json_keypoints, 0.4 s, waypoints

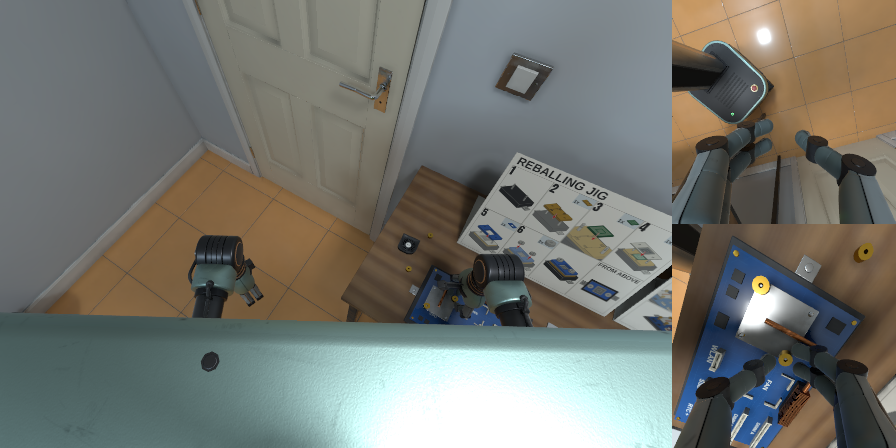R 302 -309 50, -1 -1 -100, 100 2 -1, 17, tips 0 -17 145, 12 16 147, -12 17 146. L 307 231 82, -3 3 -100, 77 64 -1, 24, tips 0 21 145, 12 -20 147, -12 -20 146. Base. Camera 113 1 872, 44 1 -90, 3 -100 0
{"right": {"points": [302.8, -308.5, 169.9, 283.6, -309.4, 50.0, 320.7, -308.8, 49.8], "thumb": [0.0, -17.4, 145.0], "index": [11.5, 16.5, 146.6], "middle": [-11.5, 17.0, 146.4]}, "left": {"points": [310.5, 227.8, 201.7, 323.3, 245.1, 81.6, 289.7, 216.9, 82.0], "thumb": [0.0, 20.9, 145.2], "index": [11.5, -19.8, 146.6], "middle": [-11.5, -20.3, 146.5]}, "base": [0.0, 0.0, 0.000]}

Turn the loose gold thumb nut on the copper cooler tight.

{"right": {"points": [303.8, -310.7, 169.4, 292.6, -326.2, 49.5, 313.9, -295.8, 49.3], "index": [11.5, 16.6, 146.5], "middle": [-11.5, 16.5, 146.3]}, "left": {"points": [310.4, 227.9, 201.7, 323.3, 245.2, 81.6, 289.7, 216.9, 82.0], "thumb": [0.0, 21.0, 145.2], "index": [11.5, -20.0, 146.8], "middle": [-11.5, -19.9, 146.6]}}
